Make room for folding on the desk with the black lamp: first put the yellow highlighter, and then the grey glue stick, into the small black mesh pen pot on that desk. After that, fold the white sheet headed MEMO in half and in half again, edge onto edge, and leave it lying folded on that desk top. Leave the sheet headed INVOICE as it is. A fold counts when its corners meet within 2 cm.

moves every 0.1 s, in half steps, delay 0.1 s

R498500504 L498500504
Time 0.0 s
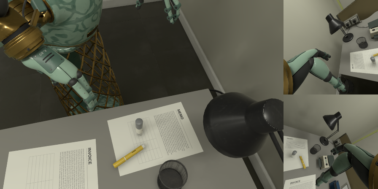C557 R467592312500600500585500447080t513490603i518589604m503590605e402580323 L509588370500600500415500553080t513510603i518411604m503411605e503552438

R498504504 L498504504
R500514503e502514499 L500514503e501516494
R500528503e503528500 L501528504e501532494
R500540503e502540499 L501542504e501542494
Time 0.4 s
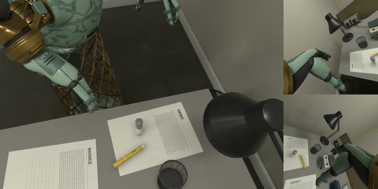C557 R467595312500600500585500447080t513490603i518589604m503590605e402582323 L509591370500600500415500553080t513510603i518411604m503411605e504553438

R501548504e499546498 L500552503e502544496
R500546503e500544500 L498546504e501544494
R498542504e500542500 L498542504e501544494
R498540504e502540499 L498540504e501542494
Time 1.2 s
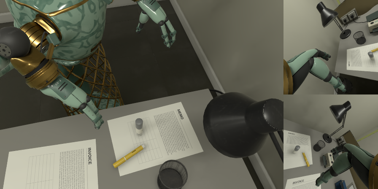C557 R467613312500600500585500447080t513490603i518589604m503590605e401600323 L509610370500600500415500553080t513510603i518411604m503411605e504571438

R498542504e502542499 L500542503e501544494
R498540504e502540499 L498540504e501542494
R500532503e503536500 L498532504e498540494
R500518503e506524501 L500520503e496532495
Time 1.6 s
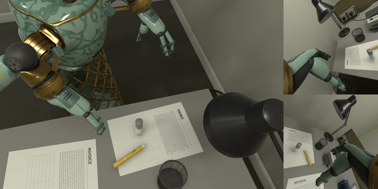C557 R467622312500600500585500447080t513490603i518589604m503590605e401609323 L509619370500600500415500553080t513510603i518411604m503411605e504580438

hold
R499500506 L498500504
hold
R500502503
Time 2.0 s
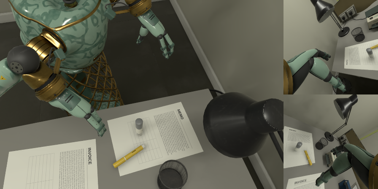C557 R467624312500600500585500447080t513490603i518589604m503590605e402612323 L509620370500600500415500553080t513510603i518411604m503411605e503584438

L500502503
R501504502t500506501i500494501m500493500 L505506506499500498500t500494501i500506501m500507500
R503514498502504496500t500512501i500488501m500488500 L516518515495500494500t500488501i500512501m500512500
R506524495505508494500t500512501i500487501m500488500 L530532528491500487500t500488501i500513501m500512500
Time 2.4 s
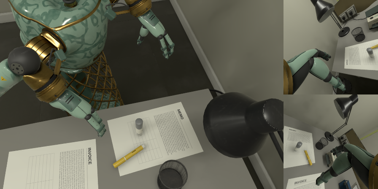C557 R467625312500600500585500447080t513493604i518585605m503586605e402612323 L510621371501600499415501553080t513507604i518415605m504414605e504584438

R510534493509512491500t500512500i500489500m500488500 L544546540486502481500t500488500i500511500m500512500
R513544488512514489500t500511500i500489500m500488500 L553558548484502475500t500489500i500511500m500512500
R515554484513518488500t500505500i500499500m500496500 L557564550483502473500t500496500i500501500m500504500
R515560484515518487500t500512499i500494499m500496499 L558564552483502473500t500488499i500506499m500504499
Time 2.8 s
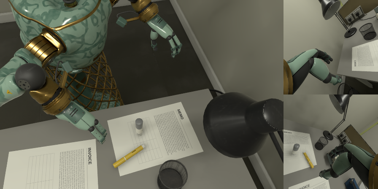C557 R470633309508599507579498439050t513508605i518570606m503570605e400617322 L521632379517598488417521552050t513492605i518430606m504430605e510586449

R517562483515518487500t500504500i500496500m500496500 L559564551484502475500t500496500i500504500m500504500
R517562485515518487500t500503500 L558566549483500473500t500497500e539560543
R516562488512516486500t501509499i500494500m500496500 L555568549482500471500t501491499i500506500m500504500
R516562491511514487500t500499500i500499500m500499500 L549572546481502467500t499500500i500501500m500501500
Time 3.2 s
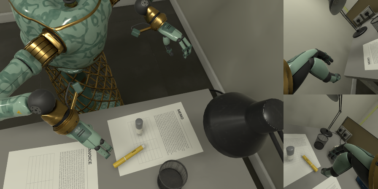C557 R474647306520597517570498429040t513513604i518566606m503567605e397623323 L535646389535590475424543549041t513487605i518434606m504434605e518596461

R514558492509514491500t500498500 L531580539476502461500t500501500
R512556493507512492500 L511584529474502457500e537606483
R512554496507510492500 L492582516473504456500e531612458
R512554499507508492500e505502496 L474580504471504457500e518620437
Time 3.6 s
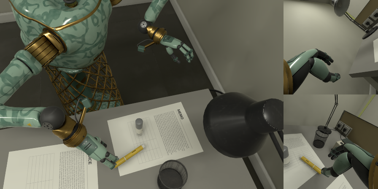C557 R478660304528594521563499422039t513513604i518565605m504566605e396627323 L542663396558571460441571539039t513486604i518435605m504434605e526616464

R510554500505506494500 L459580495471506457500t500501500e498636437
R508552501505506496500 L454574494473504460500e479636458
R508546504503504498500 L458564496475504466500e465620479
R508538507502504496500 L466552498481502474500e463592490
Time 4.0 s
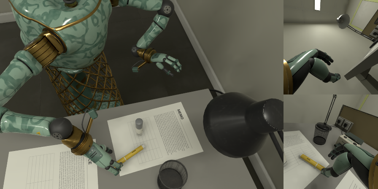C557 R480672303533591524559500419040t513513604i518565605m504566605e397628323 L534679394574540446468592523039t513487604i518435605m504434605e526644452

R506528505 L477538499489502481500e469560495
R502518503 L486522501495502489500e480534500
hold
L498502501500500500500
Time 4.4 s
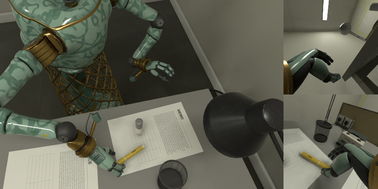C557 R482677304534591524558500418040t513513604i518565605m504566605e399627322 L529685393577526442480597516040t513487604i518435605m504434605e519659451

R500498503
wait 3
L501500504
R498498504 L499500506
hold
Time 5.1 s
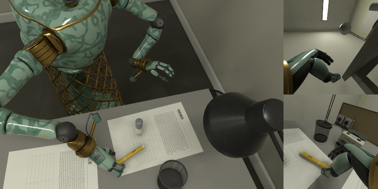C557 R482677304534591524558500418040t513513604i518565605m504566605e399627322 L530686394577526442479597516040t513487604i518435605m504434605e519659451

hold
hold
R506500508
R509500513
R508500511
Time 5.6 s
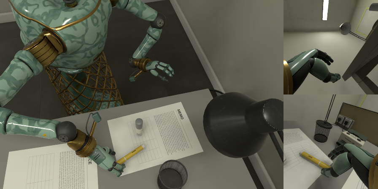C557 R482677304534591524558500418040t513513604i518565605m504566605e399627322 L529686394577526442479597516040t513487604i518435605m504434605e519659451

R502500506
hold
hold
Rt500504500i500495500m500496500
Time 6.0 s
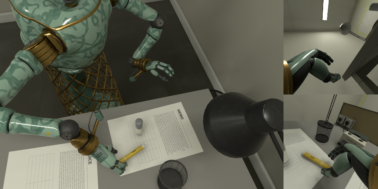C557 R483677305534591524558500418040t513513604i518565605m504566605e400627321 L529686394577526442479597516040t513487604i518435605m504434605e519659451

R500502503t500505500m500495500
R500506503t500501500i500499500m500499500
R500510503t500508499i500495499m500498500
R498510501t500502500i500499500
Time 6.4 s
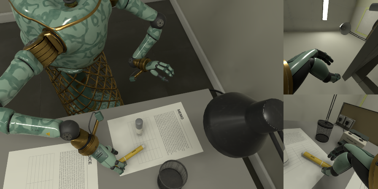C557 R483678305534591524558500418033t513516604i518562605m504563605e400626321 L529686394577526442479597516040t513487604i518435605m504434605e519659451

R498510501t500505499i500495499m500497499
R500510503t500498500i500501500m500499500
R498510504
R498510504t500498501
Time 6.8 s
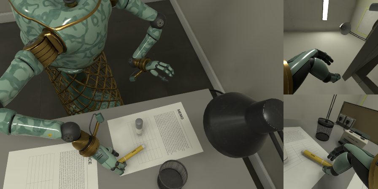C557 R483681305534591524558500418027t513520604i518559605m504561605e401626321 L529686394577526442479597516040t513487604i518435605m504434605e519659451

R498510501
R498510501
R500510503
R500510503
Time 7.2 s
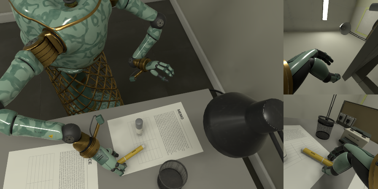C557 R483683305534591524558500418030t513518605i518560605m504561605e401627321 L529686394577526442479597516040t513487604i518435605m504434605e519659451

R500510503
R500498503
hold
hold
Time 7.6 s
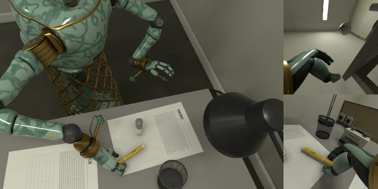C557 R483684305535591524558500418029t513518605i518560605m504561605e402627320 L529686394577526442479597516040t513487604i518435605m504434605e519659451

hold
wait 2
R498498504
hold
hold
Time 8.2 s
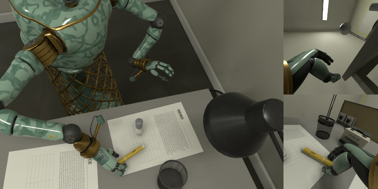C557 R483684305534591524558500418029t513518605i518560605m504561605e402627320 L529686394577526442479597516040t513487604i518435605m504434605e519659451

Rt500505500i500497500m500496500
Rt500506500i500496500m500495500
Rt500506500i500496500m500495500
Rt500505500i500496500m500495500
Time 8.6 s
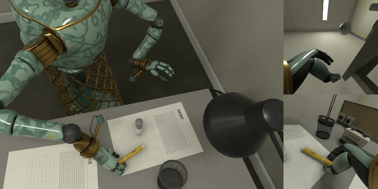C557 R483684305534591524558500418022t513523605i518557605m504557605e402627321 L529686394577526442479597516040t513487604i518435605m504434605e519659451

Rt500505500i500496500m500495500
Rt500505500i500496500m500495500
Rt500501500i500496500m500497500
Ri500496500m500500499
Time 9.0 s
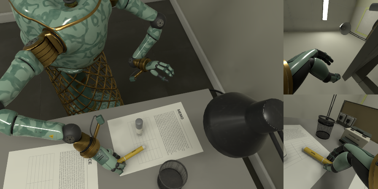C557 R483684305534591524558500418013t513527605i518553605m504553606e402627321 L529686394577526442479597516040t513487604i518435605m504434605e519659451

Rt500505499i500499500m500498499
Rt500512497i500497499m500497499
Rt501518494i500493497m500494498
Rt501518493i499490496m500493497
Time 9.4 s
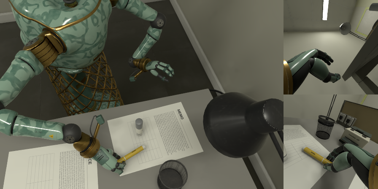C557 R483684305534591524558500418012t513528605i518552605m503553606e402627321 L529686394577526442479597516040t513487604i518435605m504434605e519659451

Rt501517494m500492497
hold
hold
R500474503
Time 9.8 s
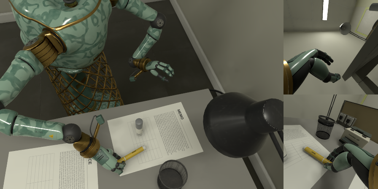C557 R483683305534591524558500418010t513529605i517551605m503552605e402627321 L529686394577526442479597516040t513487604i518435605m504434605e519659451

R500446503
R503420500497498500500
R507404500491494501500
R520402497481484504500
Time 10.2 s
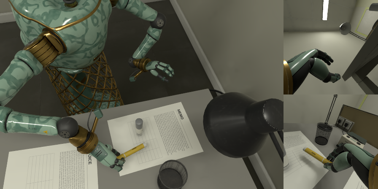C557 R484670305534591523559499419010t513529605i517551605m503552605e400626321 L529686394577526442479597516040t513487604i518435605m504434605e519659451

R531412492469476508500
R539430489461470508500
R542446489459468508500
R541460488458468506500
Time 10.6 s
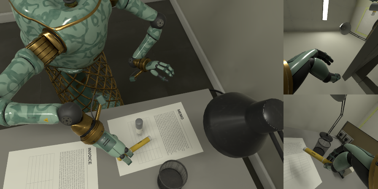C557 R491653302525597506573485434010t513529605i517551605m503552605e405618320 L530686394577526442479597516040t513487604i518435605m504434605e519659451

R541468488458468506500
R541472488457468509500
R541476488457468509500
R541478488457468509500
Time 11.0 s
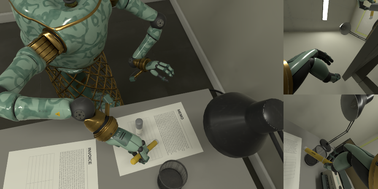C557 R500646298520596480588474461010t513529605i517551605m503552605e414611320 L529686394577526442479597516040t513487604i518435605m504434605e519659451

R538478487459468508500t500516494
R538478487459466508500
R538478487456466507500
R539478489456468507500e537498503
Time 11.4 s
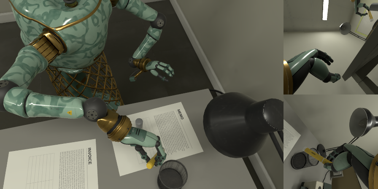C557 R509641293522587456596473493010t513529605i517551605m503552605e421608321 L530686394577526442479597516040t513487604i518435605m504434605e519659451

R539478489459468508500
R538478487459468508500
R536478488457468509500
R533480488459468508500
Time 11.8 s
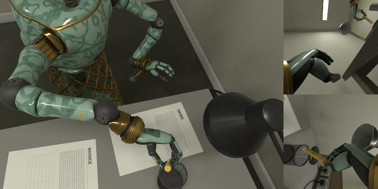C557 R518636289530572437595482524010t513529605i517551605m503552605e428607322 L530686394577526442479597516040t513487604i518435605m504434605e519659451

R532482489463470507500
R526484491469478505500
R516488495476484505500
R509492499485490503500
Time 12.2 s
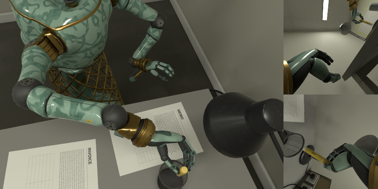C557 R525632286539557427589496545010t513529605i517551605m503552605e435608323 L530686394577526442479597516040t513487604i518435605m504434605e519659451

R504496502491494501500
Rt499516494i500491497
hold
R498500504
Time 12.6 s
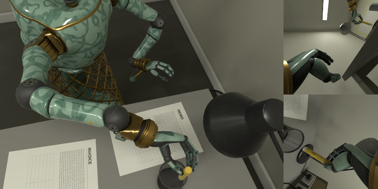C557 R526631285542553426587500549010t513529605i517551605m503552605e436608323 L529686394577526442479597516040t513487604i518435605m504434605e519659451

hold
R498504504
R498522504
R496544505
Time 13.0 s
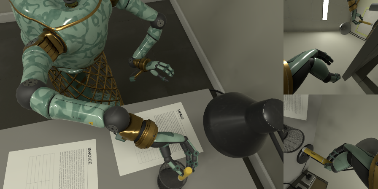C557 R526632285542553426587499549010t512529605i517551605m503552606e437609323 L530686394577526442479597516040t513487604i518435605m504434605e519659451

R496558505
R499564506
R499568506e511528495
R498564507
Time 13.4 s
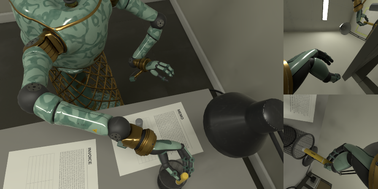C557 R526645285541553426587500549010t512529605i517551605m503552606e437611322 L529686394577526442479597516040t513487604i518435605m504434605e519659451

R498554507
R498542507
R498532507
R498526507
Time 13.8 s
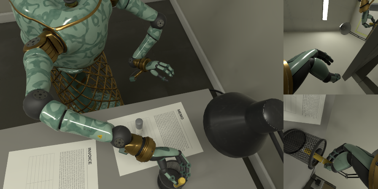C557 R526657285542553426587500549010t512529605i517551605m503552606e438617321 L529686394577526442479597516040t513487604i518435605m504434605e519659451

R496516505
R496506505
hold
Rt501516494m501491496
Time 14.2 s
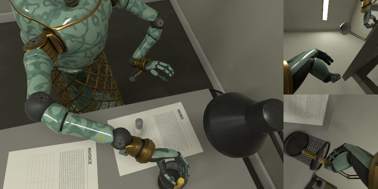C557 R526659285542553426587500549009t512529604i517550604m503552606e438619320 L529686394577526442479597516040t513487604i518435605m504434605e519659451

Rt501512496i500495498m501493497
Rt500504499i500498499m500498499
Rt500499500i500501500m500501500
Rt500498500i500502500m500502500
Rt500497500i500504500m500503500
Rt500496500i500505501m500504500
Rt501493500i500507501m500505500
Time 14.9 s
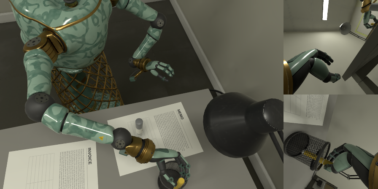C557 R526659285541553426587500549016t511526605i518553604m503555606e438620320 L530686394577526442479597516040t513487604i518435605m504434605e519659451

Rt501495500i500504501m500503500
hold
Rt501499500i500501500
hold
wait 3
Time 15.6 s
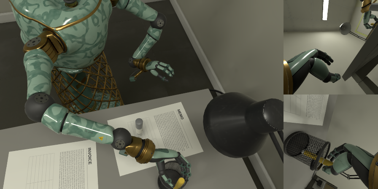C557 R526659285541553426587500549026t513520605i518558605m503559606e438619320 L530686394577526442479597516040t513487604i518435605m504434605e519659451

hold
R496500508
hold
R498502507
hold
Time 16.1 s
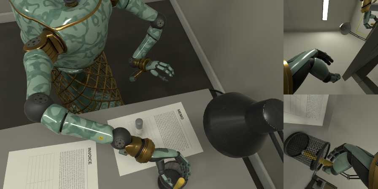C557 R526659285542553426587499549026t513520605i518558605m503559606e437620320 L529686394577526442479597516040t513487604i518435605m504434605e519659451

hold
hold
R492480516t500492500i500508500m501507500
R486460528
R478452538501498502500
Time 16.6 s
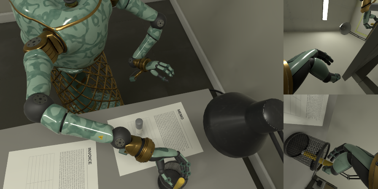C557 R526658286541553426587500549028t513519605i518560605m503560606e436619320 L530686394577526442479597516040t513487604i518435605m504434605e519659451

R473456544505496504500
R465466560513494508500
R454478576521492515500m500501499
R448486585526490518500
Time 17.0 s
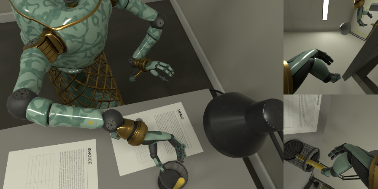C557 R520649296542558430586500551041t512513605i518566605m504566606e429614319 L529686394577526442479597516040t513487604i518435605m504434605e519659451

R446492589526490518500e466492500
R446500589526490518500e470500500
R448506588525488517500
R450512584522490516500
